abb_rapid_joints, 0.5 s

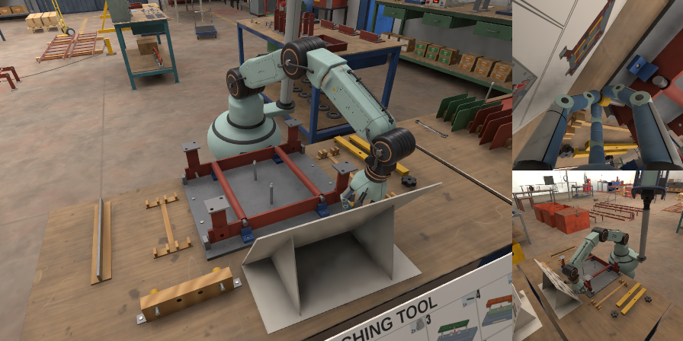R joints -11 52 60 -1 76 -173, 560 120 60, -26 -4 -97, -96 -7 26, 10, tips 0 -4 145, 15 8 146, -16 7 145. Torso joints 279. Base. Camera 1073 -369 676, -76 27 -58, 36 93 -4
MoveAbsJ [-11.4,51.5,59.5,-0.6,76.5,-172.5], vmax, fine, tool0;
g_MoveTo 9.8;
Set_thumb [0.0,-4.3,144.7];
Set_index [15.2,8.5,145.7];
Set_middle [-15.7,6.7,145.2];
Set_torso [278.7];
Set_base [0.0,0.0,0.0];

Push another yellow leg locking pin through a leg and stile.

MoveAbsJ [-11.4,51.9,59.3,-0.4,77.9,-172.6], vmax, fine, tool0;
g_MoveTo 0.0;
Set_thumb [0.0,-0.5,142.1];
Set_index [-2.3,3.0,136.3];
Set_middle [2.8,2.3,135.8];
